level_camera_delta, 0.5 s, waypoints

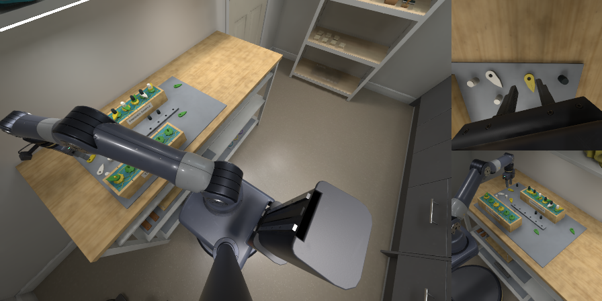R -647 608 298, 1 100 0, -95 1 31, 40. Base. Camera 674, 0 88 47, 100 0 0

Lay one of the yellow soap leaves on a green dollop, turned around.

R494520502500499501500 B500500500
